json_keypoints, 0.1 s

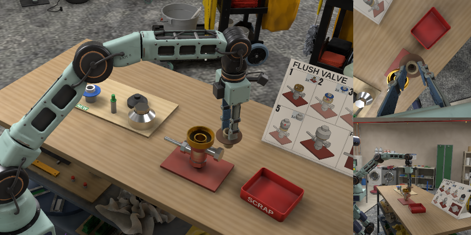R 618 -212 212, 6 -3 -100, -35 -94 0, 35. Base. Camera -177 -844 1038, 53 57 -62, 76 -65 5
{"arm": {"points": [610.1, -208.9, 331.3, 627.4, -186.8, 211.5, 608.1, -238.0, 211.8]}, "base": [0.0, 0.0, 0.000]}

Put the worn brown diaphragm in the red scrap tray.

{"arm": {"points": [619.2, -253.4, 308.8, 640.8, -238.8, 189.5, 622.0, -280.6, 189.8]}, "base": [-0.1, 0.0, 0.000]}
